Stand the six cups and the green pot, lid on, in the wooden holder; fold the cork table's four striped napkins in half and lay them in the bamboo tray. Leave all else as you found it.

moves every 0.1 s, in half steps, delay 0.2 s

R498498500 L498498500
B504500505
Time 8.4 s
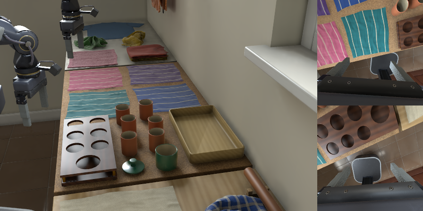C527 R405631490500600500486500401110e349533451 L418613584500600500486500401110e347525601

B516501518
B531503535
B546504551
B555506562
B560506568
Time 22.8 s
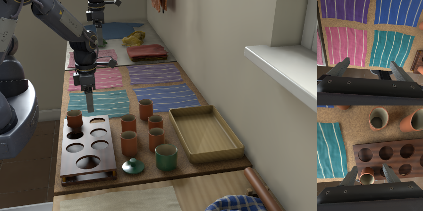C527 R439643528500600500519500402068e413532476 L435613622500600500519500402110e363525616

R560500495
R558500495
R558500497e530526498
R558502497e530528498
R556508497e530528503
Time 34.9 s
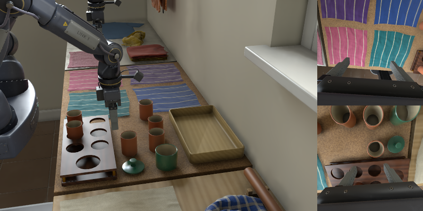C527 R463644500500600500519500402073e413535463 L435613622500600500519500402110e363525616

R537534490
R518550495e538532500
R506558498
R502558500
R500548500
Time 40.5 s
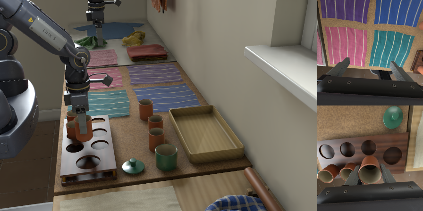C527 R437643492500600500519500402053e397527458 L435613622500600500519500402110e363525616

R474530495
R488526497
R498514500
hold
hold
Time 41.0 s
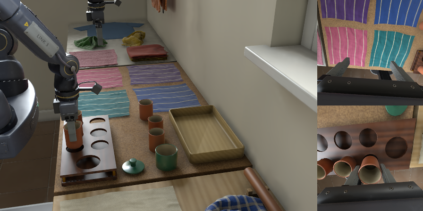C527 R430649491500600500519500402053e397527459 L435613622500600500519500402110e363525616

hold
R498502498
R498506500e506506496
R498510500e510508497
R498510500e512506499
R498510500
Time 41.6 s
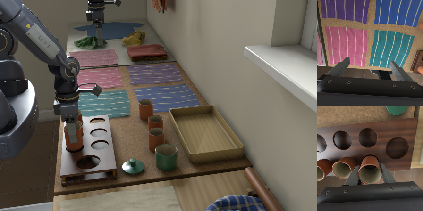C527 R430651491500600500519500402053e398528459 L435613622500600500519500402110e363525616

R498510500
R498510500
R498510498
R498510500
R498510500
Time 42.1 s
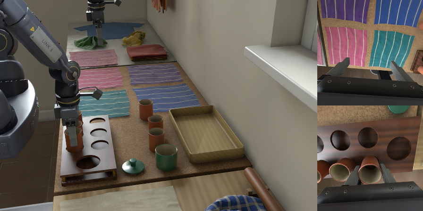C527 R430654491499600500519500402053e402529459 L435613622500600500519500402110e363525616

R498510500
R498512498
R498508500
R498504500
R498502500
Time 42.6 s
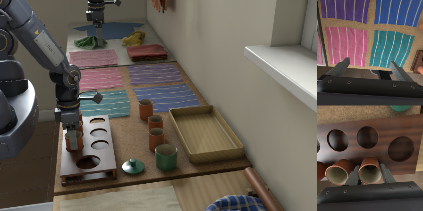C527 R430657491499600500519500402053e405531460 L435613622500600500519500402110e363525616

hold
hold
R498500500
R498502500
R498502500
R498498500
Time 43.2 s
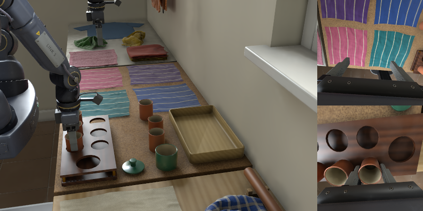C527 R430658491500600500519500402053e406531460 L435613622500600500519500402110e363525616

hold
hold
R498500500500500500497
hold
hold
R500498500500500500512
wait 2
R498500498
hold
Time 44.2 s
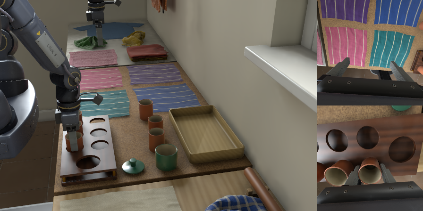C527 R430658491499600500519500402053e406531460 L435613622500600500519500402110e363525616

hold
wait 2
R498486500
R498472500
R498456500500500498500
R500446500
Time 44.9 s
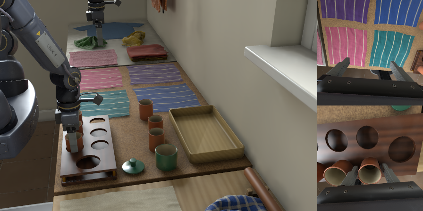C527 R430657491499600500519500402065e405531460 L435613622500600500519500402110e363525616

R508444500
R520450503
R536468508
R550484510
R556496511
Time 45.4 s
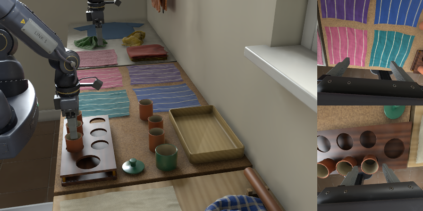C527 R432645491500600500519500402065e394526458 L435613622500600500519500402110e363525616

R558500509498500500503
R558502511
R558500511
R558500511
R558500509
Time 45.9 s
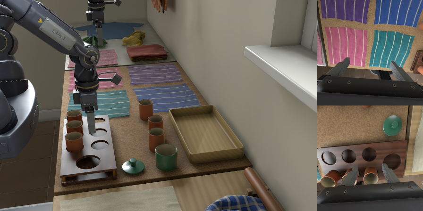C527 R446643494500600499519499402068e402530459 L435613622500600500519500402110e363525616

R558500509
R558500511
R558500511
R558500511
R558500511
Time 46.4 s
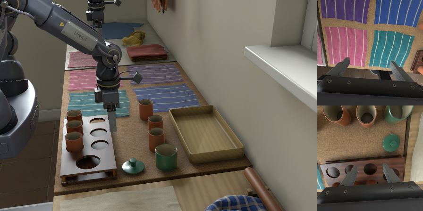C527 R462643496500600499519499402068e412535462 L435613622500600500519500402110e363525616

R558500511502500498503
R558500511
R558500511
R558500511e537534512
R558502509498500500504e537536512
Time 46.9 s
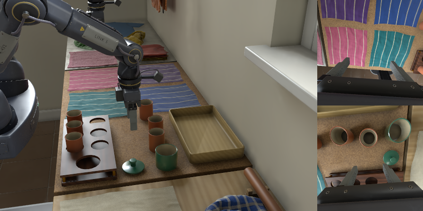C527 R477644499500600500519500402068e422541465 L435613622500600500519500402110e363525616

R554508509
R550518510500500498500
R534534506
R518548503
R506556500
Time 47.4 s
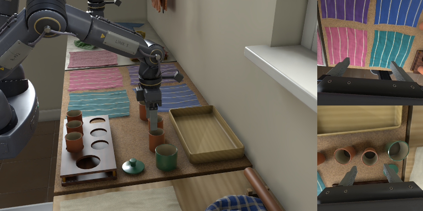C527 R492646502500600499519499402072e431550468 L435613622500600500519500402110e363525616

R500558500
R498548498
R498532500
R498516500
hold
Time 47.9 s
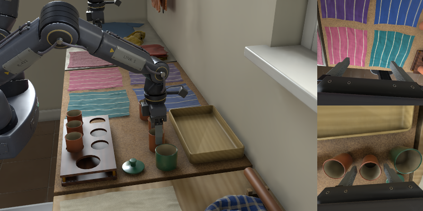C527 R495659502500600500519499402072e437557470 L435613622500600500519500402110e363525616

hold
hold
R498498500500500500497
hold
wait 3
R498498498500500500497
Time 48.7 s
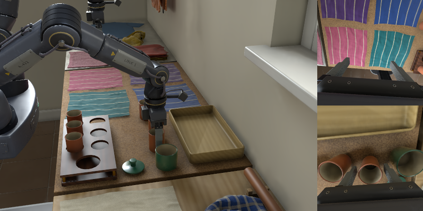C527 R495662502500600500519499402072e438559470 L435613622500600500519500402110e363525616

hold
R498498500500500500497
R498498500
R498498500500500500497
hold
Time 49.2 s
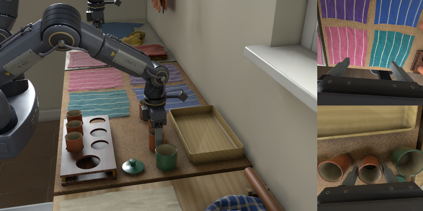C527 R495661502500600500519499402063e438559470 L435613622500600500519500402110e363525616

R498498500500500500497
hold
R498498500500500500497
hold
R500500500500500500497
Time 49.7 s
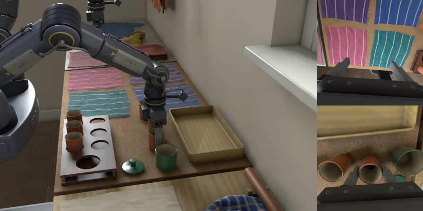C527 R495661502500600499519499402057e438559470 L435613622500600500519500402110e363525616

hold
R498500500500500498497
R498500500500500498497
R498500500500500500497
R498500500500500500497
hold
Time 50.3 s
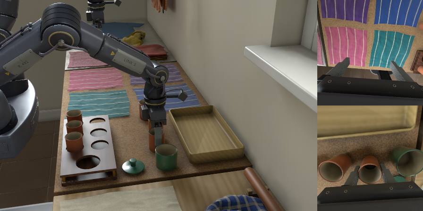C527 R495661502501600499519499402054e437558470 L435613622500600500519500402110e363525616

R498500500500500500497
R498494498
R498484498
R498468500
R498454502502500500500
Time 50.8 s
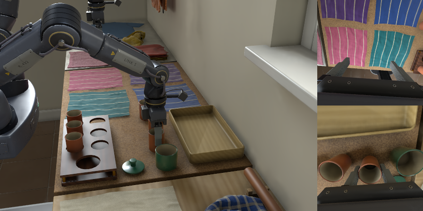C527 R495661502500600499519499402054e437558471 L435613622500600500519500402110e363525616

R498446500
R498442498
R490446498
R480452497
R466466492
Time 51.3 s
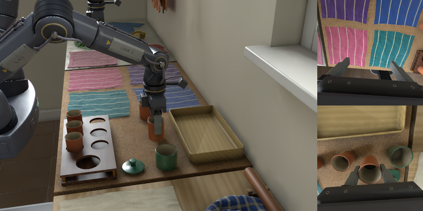C527 R494649502500600500519500402054e434553469 L435613622500600500519500402110e363525616

R454482492
R448494489
R444496489e473478479
R444498489
R444498489
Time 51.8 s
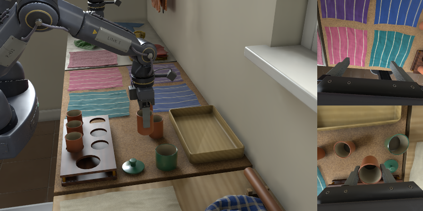C527 R484643500500600500519500402054e426545467 L435613622500600500519500402110e363525616

R446498491
R446498491
R446498489
R446498489
R444498489
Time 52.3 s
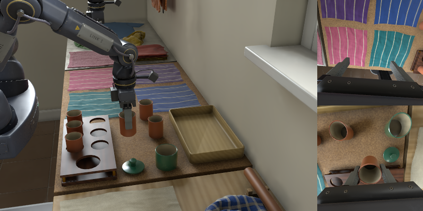C527 R471643498500600500519500402054e419539463 L435613622500600500519500402110e363525616

R446498491
R444498491
R446500491
R450508492
R456522492
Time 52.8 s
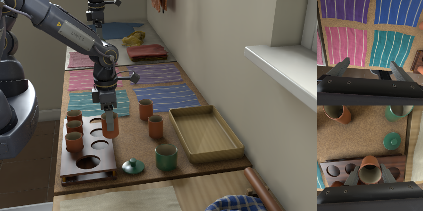C527 R457643496500600500519500402054e410534461 L435613622500600500519500402110e363525616

R468530494
R484528497
R492520498
hold
hold
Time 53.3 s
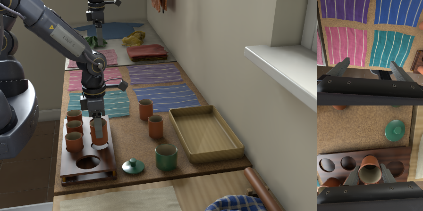C527 R449649495500600500519500402054e408533460 L435613622500600500519500402110e363525616

hold
R500500500
R500504500
R500508500
R498510500
R498510500
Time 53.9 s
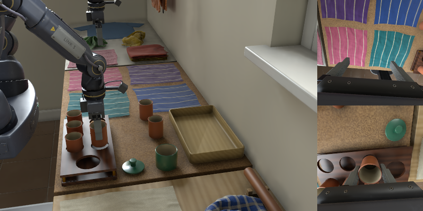C527 R449650495500600500519500402054e410533461 L435613622500600500519500402110e363525616

R498510500
R498510500
R498510500
R498510500
R498510500
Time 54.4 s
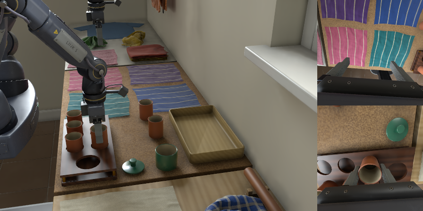C527 R449653495500600500519500402054e412534461 L435613622500600500519500402110e363525616

R498510500
R498508500
R498506500
R498504500
R498502500
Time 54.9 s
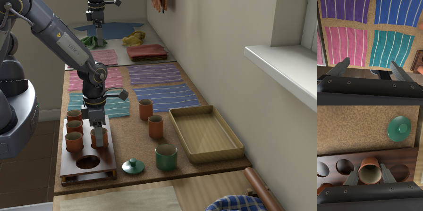C527 R449656495500600500519500402054e414536462 L435613622500600500519500402110e363525616

R498502498
hold
R498502500
hold
hold
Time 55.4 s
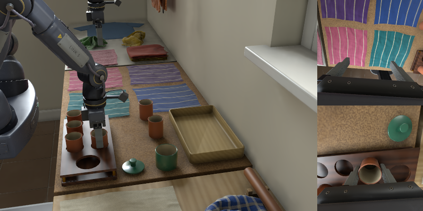C527 R449658495500600500519500402054e415536462 L435613622500600500519500402110e363525616

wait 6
R498498500500500500511
hold
hold
hold
hold
R500500498
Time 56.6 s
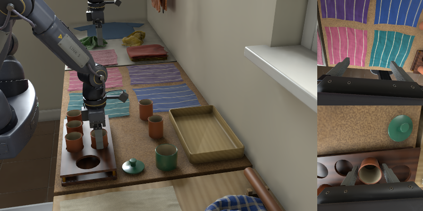C527 R449658495500600500519500402065e415536462 L435613622500600500519500402110e363525616

hold
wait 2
R498486500
R498472500
R498456500
R498446500
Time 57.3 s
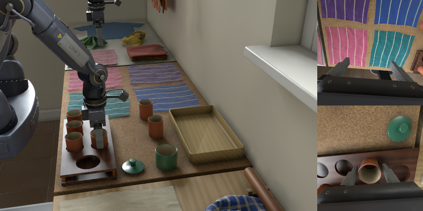C527 R449656495500600500519500402065e414536462 L435613622500600500519500402110e363525616

R506444504
R517448513
R531468522
R543484530500500500503
R548498532
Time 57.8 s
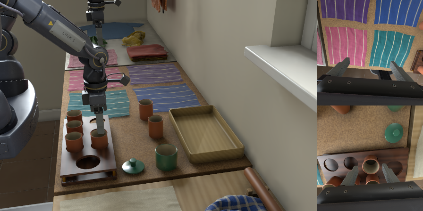C527 R452644496500600500519500402065e407532461 L435613622500600500519500402110e363525616

R548500532
R546502532
R546500532
R548500534
R548500532
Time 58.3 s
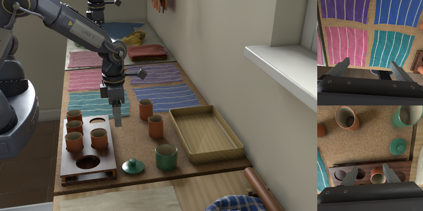C527 R465643505500600500519500402068e415536465 L435613622500600500519500402110e363525616

R548502532
R548500532500500500503
R548500532
R548500532
R548502534
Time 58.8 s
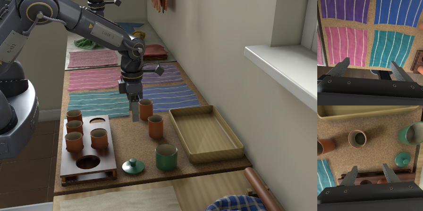C527 R478643513499600500519500402068e425542472 L435613622500600500519500402110e363525616

R548502532
R546508532
R541518528e533542524
R527534519
R516548509
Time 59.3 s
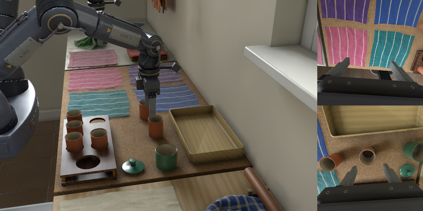C527 R491645522499600500519500402071e433550479 L435613622500600500519500402110e363525616

R506558502
R500558500
R498546498
R498532498
R498518500
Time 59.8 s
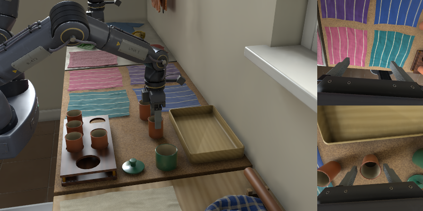C527 R494658524499600500519500402071e439559483 L435613622500600500519500402110e363525616

hold
hold
hold
R498498498500500498497
hold
hold
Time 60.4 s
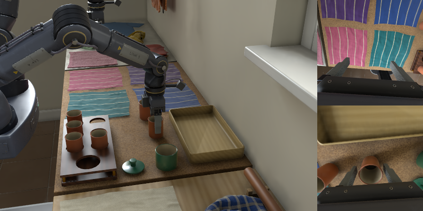C527 R494662524500600500519500402071e441562483 L435613622500600500519500402110e363525616

R498498500500500500497
hold
R498498500502500500497
hold
R498498498500500500497
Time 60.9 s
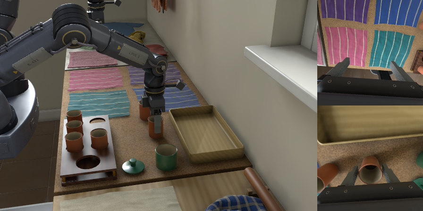C527 R494662524500600500519500402062e440561483 L435613622500600500519500402110e363525616

hold
R498498500500500500497
hold
R498500500500500500497
hold
